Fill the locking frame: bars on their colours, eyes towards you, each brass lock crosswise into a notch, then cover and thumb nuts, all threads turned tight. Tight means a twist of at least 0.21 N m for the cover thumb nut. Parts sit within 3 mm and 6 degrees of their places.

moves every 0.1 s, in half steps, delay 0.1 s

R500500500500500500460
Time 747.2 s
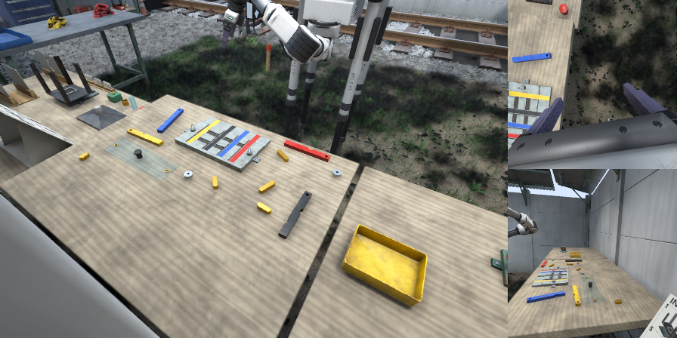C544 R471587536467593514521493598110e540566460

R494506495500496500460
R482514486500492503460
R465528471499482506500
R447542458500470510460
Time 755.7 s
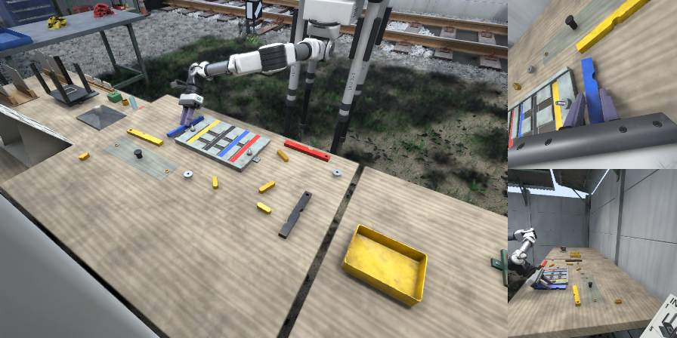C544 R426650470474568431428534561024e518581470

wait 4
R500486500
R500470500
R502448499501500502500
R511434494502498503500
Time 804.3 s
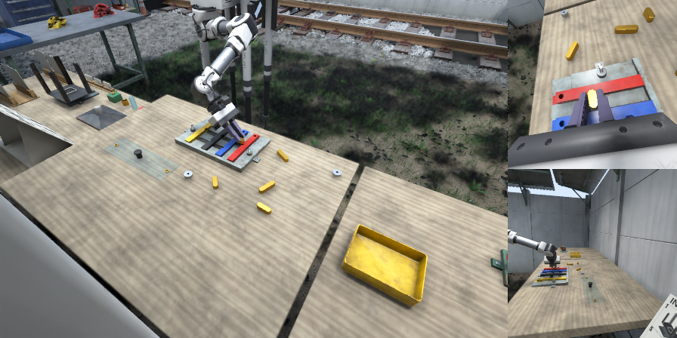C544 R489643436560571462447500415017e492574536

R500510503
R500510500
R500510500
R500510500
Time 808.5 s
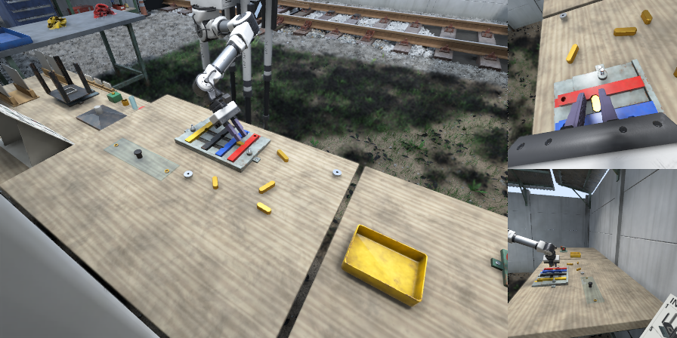C544 R492639435557571459442499419024e496571540

R598486475502536501500
R598494475502538501500
R593504475499536502500
R589510476497534501500
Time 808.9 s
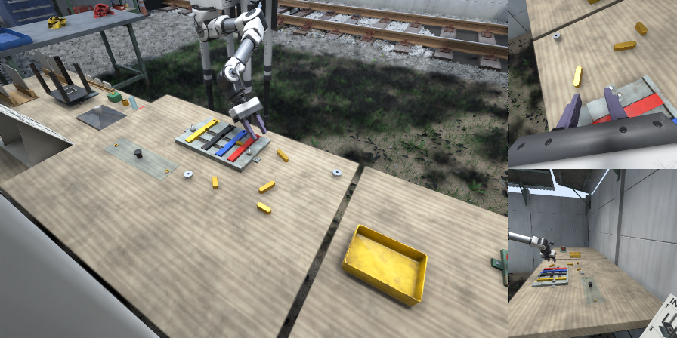C544 R512636430545572447423500436042e506574548

R575518479500528500500
R556526485500522500500
R530528492500514500500
R514524496
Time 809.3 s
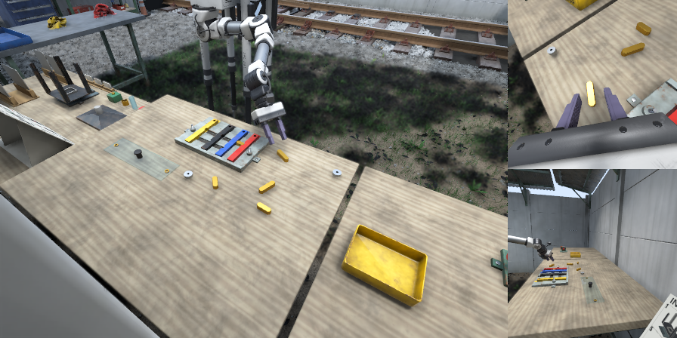C544 R526640426534572439413499451042e509580551

R503514499500502500500
R500504500
hold
hold
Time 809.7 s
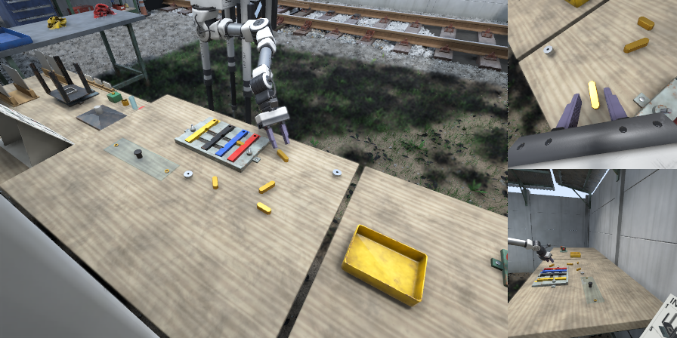C544 R527643426533572439412499452042e510582551

hold
R502512494499500497500
R506522489
R508534484
R510536482
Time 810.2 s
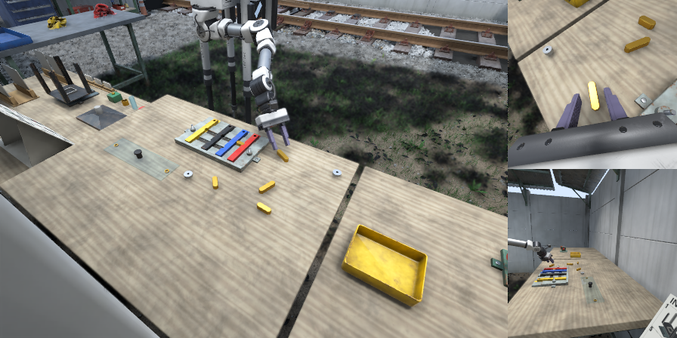C544 R528645424534571438412500452042e508585549

R507528486499500497500
R505518491
R504506495
hold
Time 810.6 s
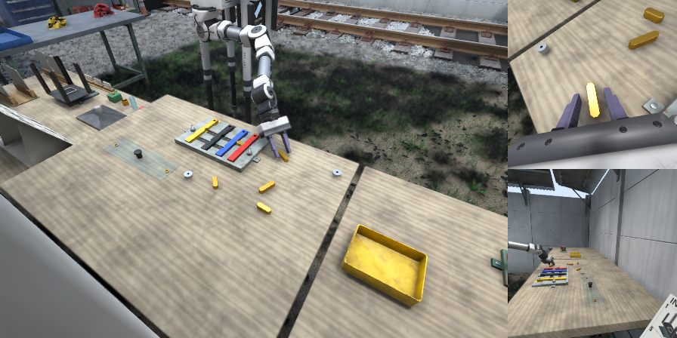C544 R529651422535570438412501452042e507588546

hold
R500500500500500500460
R500500500500500500460
R500500500500500500460
hold
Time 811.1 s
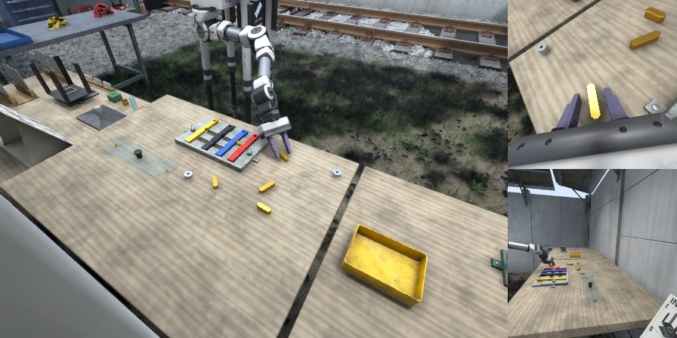C544 R530651422535570438412501452039e507588546

R500500500500500500469
hold
hold
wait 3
R500486500
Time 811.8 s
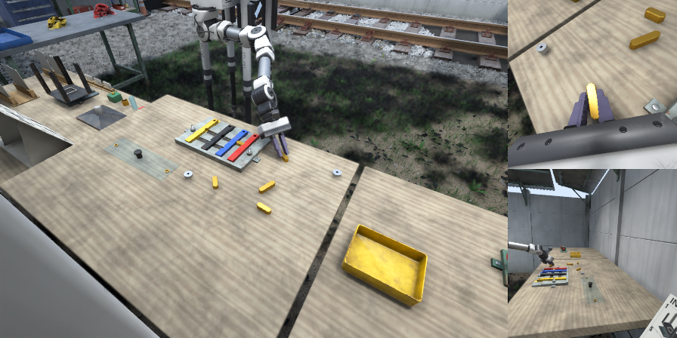C544 R530651422535570438412501452017e507588546

R497470501
R492446504500498500500e500460506
R480432510500494500500
R452436523499488502500
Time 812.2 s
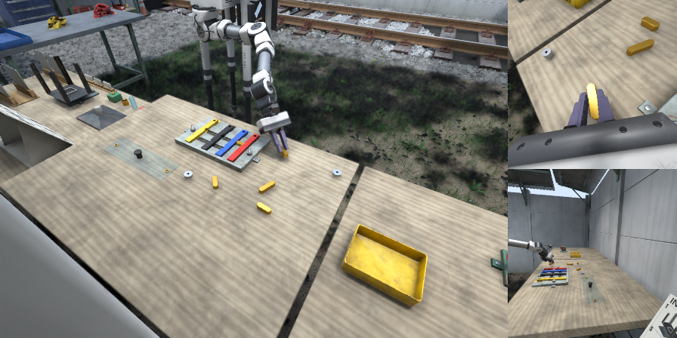C544 R528641423536570439413501451017e507581547

R424452537502482501500
R408470546502480501500
R401484548500480500500
R399496547500480500500
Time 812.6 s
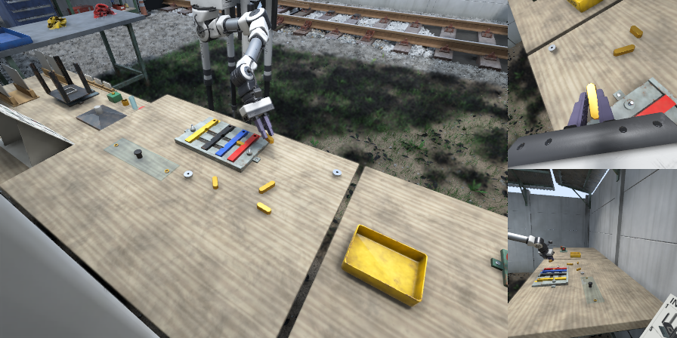C544 R510634431543571444420500440017e506570550

R399500547500478500500
R399500547500478500500
R396500549499478502500e480502478
R396500549501478503500e478510473
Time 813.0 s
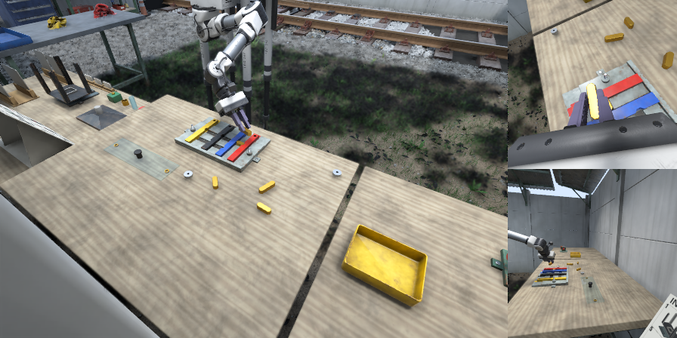C544 R489634441551571450430500428017e501566546

R396502549502478501500
R399502547500480500500
R402508544500482500500
R419518538500484500500
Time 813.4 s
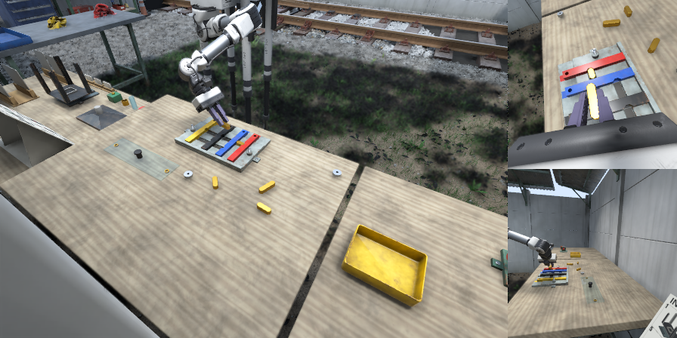C544 R468634451557571458441499419017e494567540

R439530530502488501500
R464532517500492500500
R485526507500496500500
R497516501
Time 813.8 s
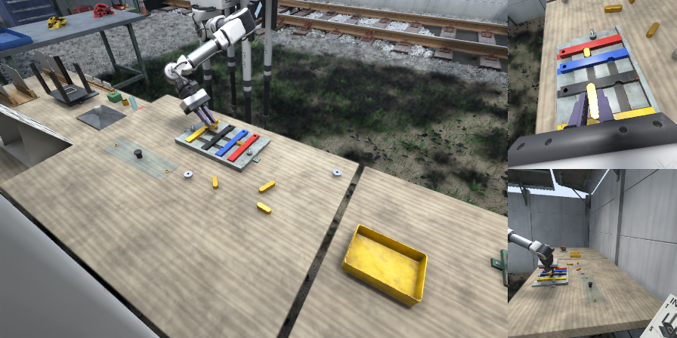C544 R459640455559571462446500416017e489570535

hold
R500500500
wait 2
R500500500
R501504498
R499508497
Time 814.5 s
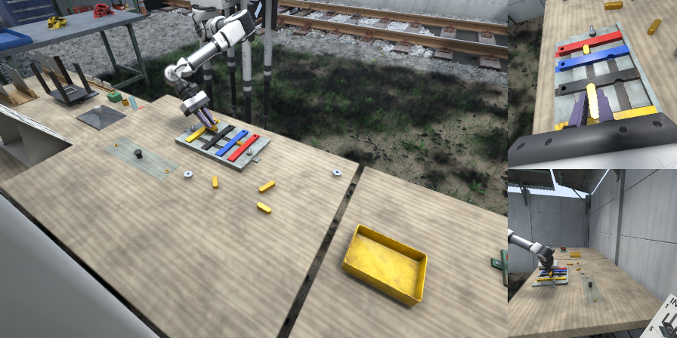C544 R459641455559571462446500416017e489571535

R499510497500498500500
R498510499
R498510499
R498510499
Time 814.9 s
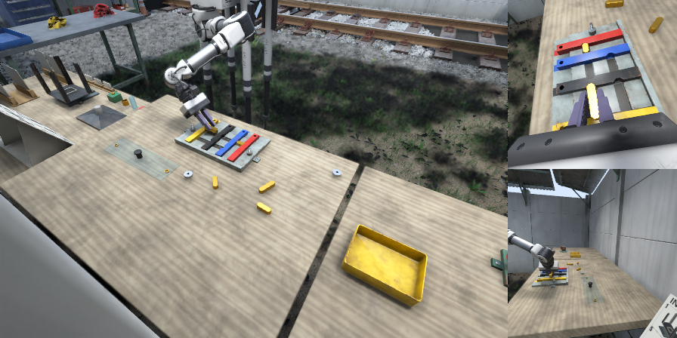C544 R459644455559571463447500415017e488572534

R500510500
R500510500
R500510500
R500510500
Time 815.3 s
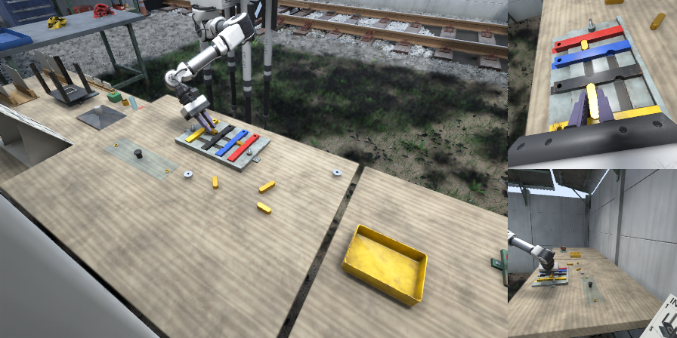C544 R459646455559571463447500415017e488573533

R499510502
R499508502
hold
R500502500
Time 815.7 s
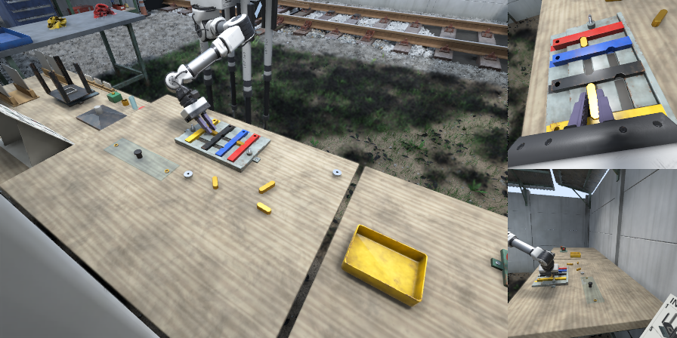C544 R459648455560571463447500415017e488574533

hold
hold
R500502500500500500510
R500500500500500500507
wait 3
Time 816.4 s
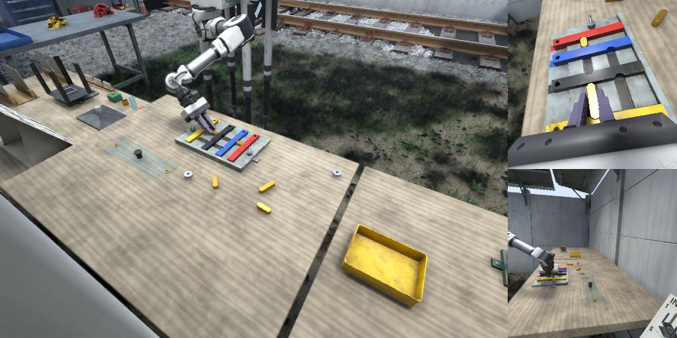C544 R459648455560571463447500415026e488574533

hold
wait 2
R500488500
R500474500
R500454500
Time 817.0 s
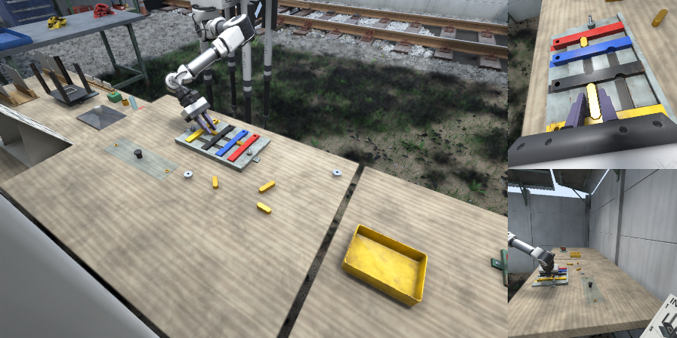C544 R459646455560571463447500415024e488573533

R500442500
R500446500
R500464500
R501482498
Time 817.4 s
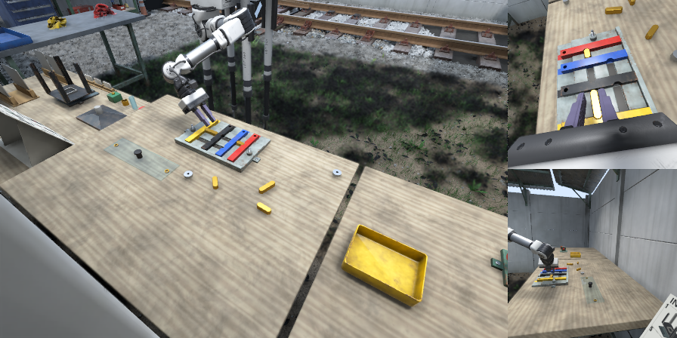C544 R459636455560571462447500415024e488568535

hold
hold
hold
B500501500
B501503501
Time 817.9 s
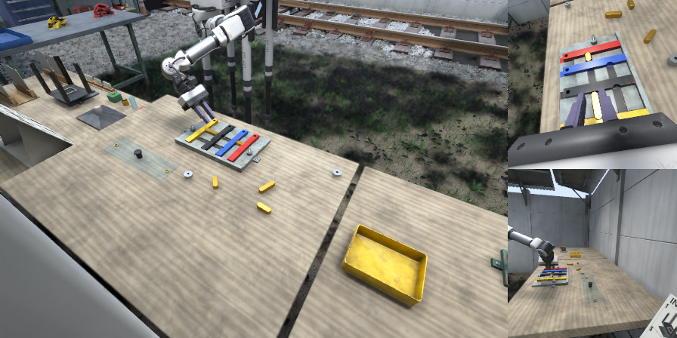C544 R459634455560571463447500415024e488567535

B503506503
B505509505
B506512506
B507516507
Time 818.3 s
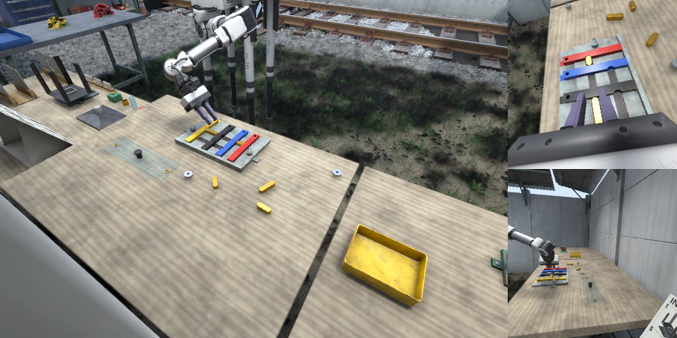C544 R464634451560571463448500415024e492567532

B509519508
B511522510
B512524511
B513527513
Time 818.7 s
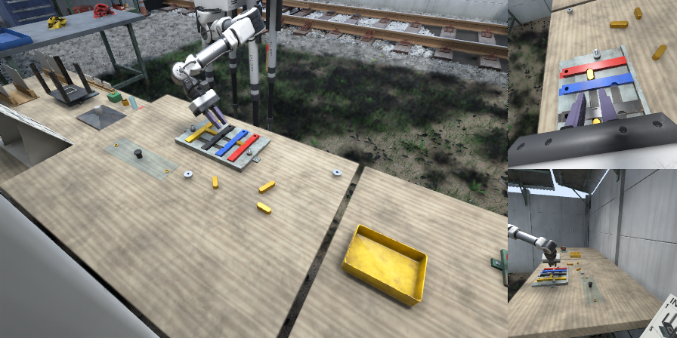C544 R475634443561571465450500413024e501567525

B514530514
B515533515
B516535516
B517537517
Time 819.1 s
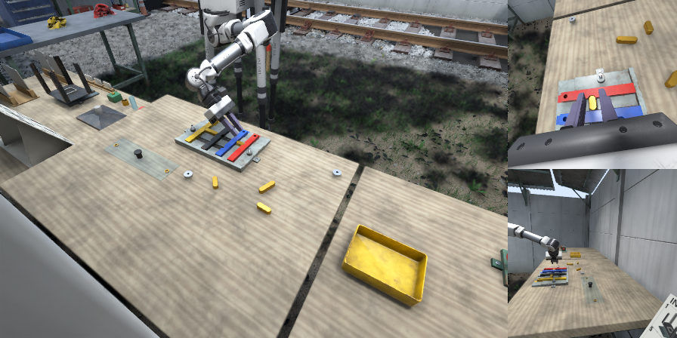C544 R493634431563571468454500411024e515567514

B518538518
B519540519
B520542519
B521544520
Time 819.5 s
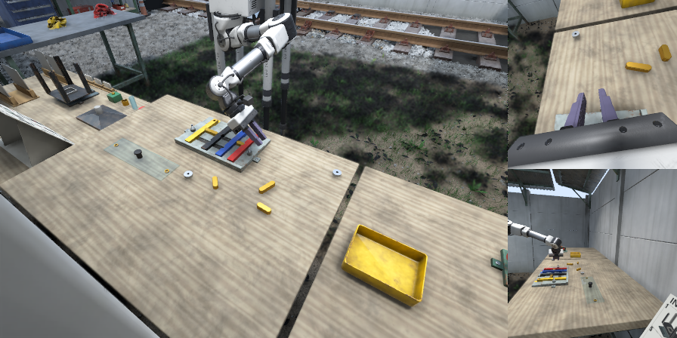C544 R515634418564571471459500409024e533567502

B521545521
B522546521
B522547521
B522548522
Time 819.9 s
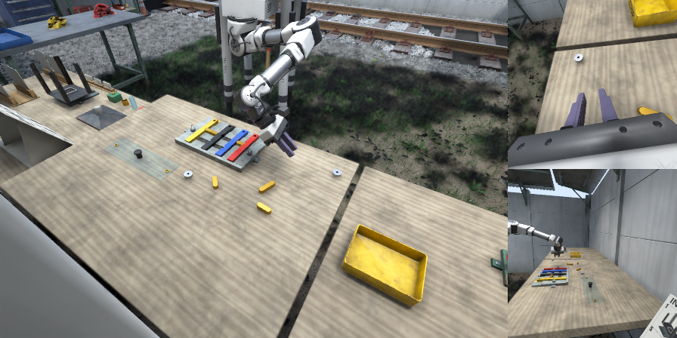C544 R542634403566571475465500406024e554567488

B522548522
B522548522
B522548522
B522547522
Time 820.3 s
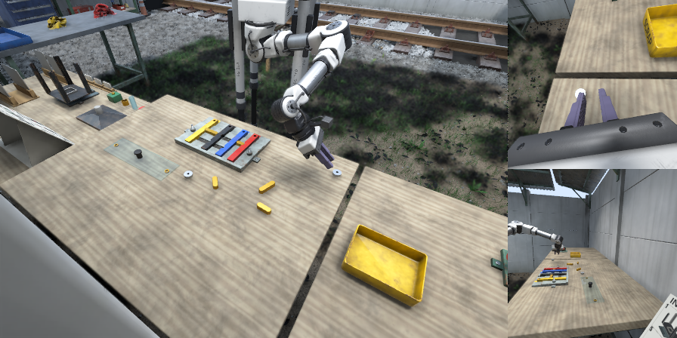C544 R571634390567571479471500404024e578567476

B522547522
B522546521
B521545521
B521544520
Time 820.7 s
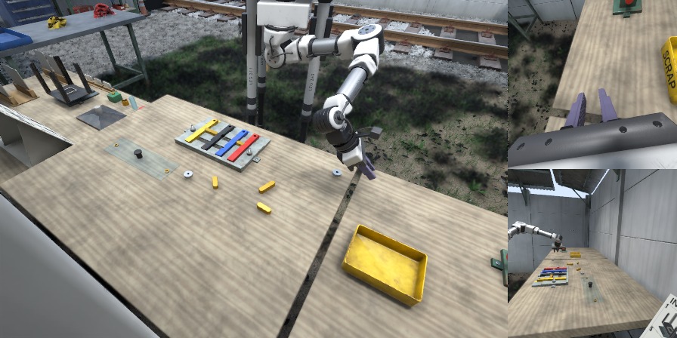C544 R600635379568571484477500403024e601567465

B520543520
B519541519
B518539518
B518537517
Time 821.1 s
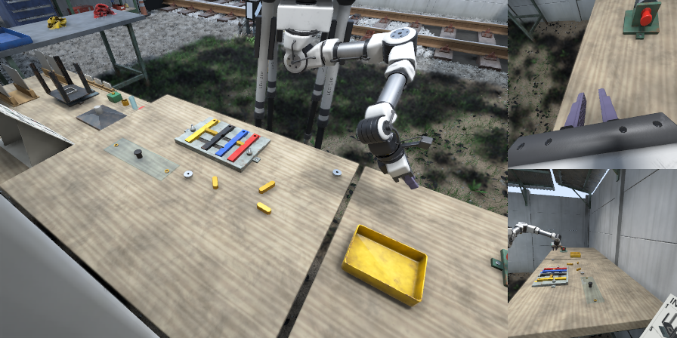C544 R626635371569571487482500402024e623567457

B517535516
B515533515
B514531514
B513528513
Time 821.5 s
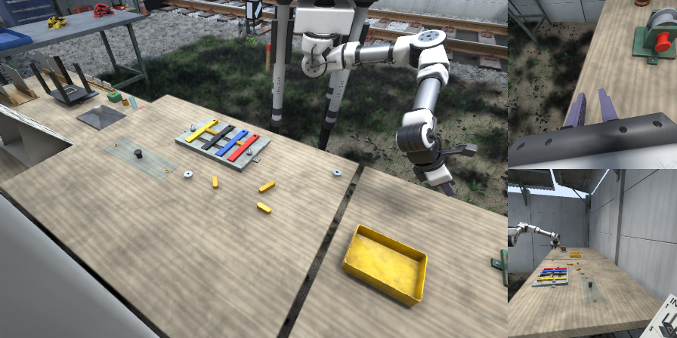C544 R647634366570571490487500401024e640567451

B512525512
B511522510
B509519509
B508516507
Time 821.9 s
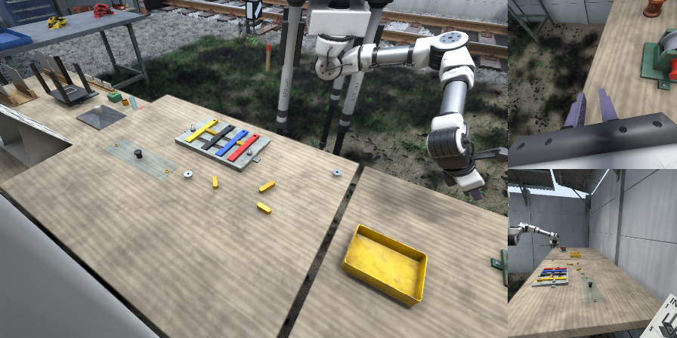C544 R662635363570571493490500401024e652567448

B506513506
B505510505
B503507503
hold
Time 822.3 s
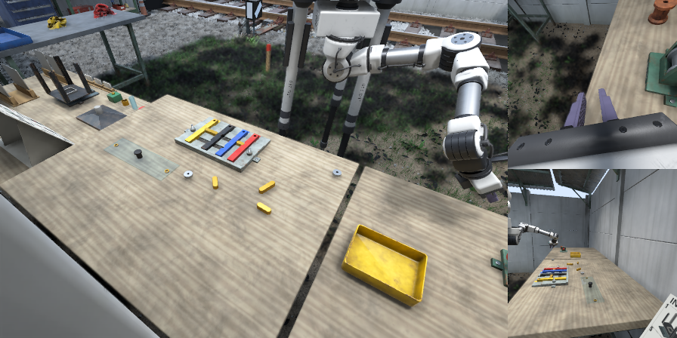C544 R669635361570571494491500400024e658567446

hold
hold
hold
hold
